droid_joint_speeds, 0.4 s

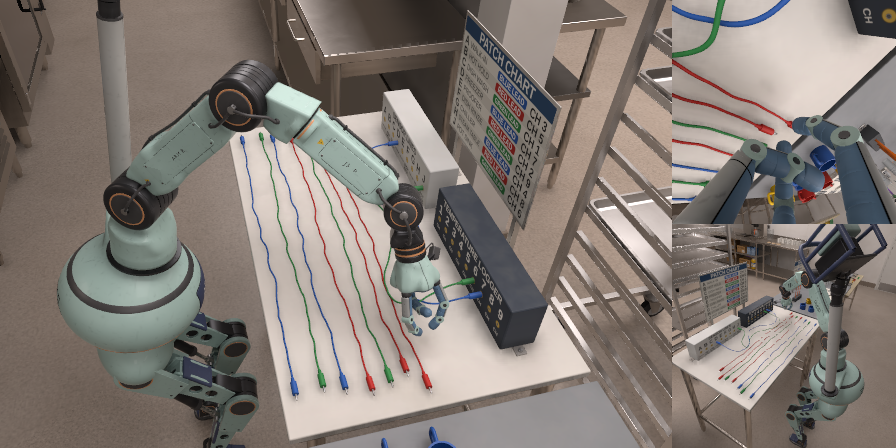R joints 31 29 88 -20 38 61, 477 -380 79, 10 -41 -91, 21 -88 42, 28, tips 0 28 102, 17 9 147, -16 9 147. Torso joints 222. Base. Camera 131 -1050 1037, 18 71 -68, 97 -24 0

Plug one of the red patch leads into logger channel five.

[0.17, 0.34, -0.37, -0.05, 0.16, 0.32, 0.80, 0.000, 0.000, 0.000, 0.000, 0.000, 0.000, 0.000, 0.000, 0.000, 0.000, 0.000, 0.000, 0.000]
